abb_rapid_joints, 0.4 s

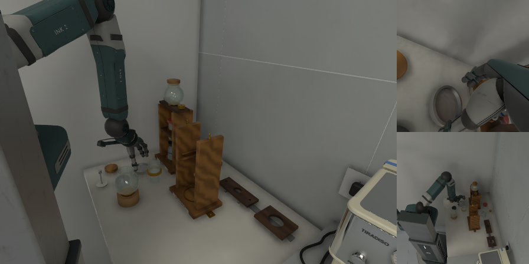R joints 36 57 125 -41 -17, 426 -261 45, -6 -18 -98, 92 -38 2, 91, tips 15 -6 124, 21 99 125, 4 100 125. Torso joints 709. Base. Camera -385 -252 540, 87 -28 -41, -29 -96 4
MoveAbsJ [36.1,56.9,124.9,-41.1,-17.2], vmax, fine, tool0;
g_MoveTo 90.7;
Set_thumb [15.3,-6.0,124.4];
Set_index [21.1,99.5,125.2];
Set_middle [4.1,99.9,125.3];
Set_torso [708.7];
Set_base [0.0,0.0,0.0];

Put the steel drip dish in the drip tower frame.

MoveAbsJ [36.2,62.0,121.9,-43.2,-17.2], vmax, fine, tool0;
Set_thumb [15.7,-5.5,124.9];
Set_index [21.1,99.4,125.4];
Set_middle [4.1,100.2,125.3];
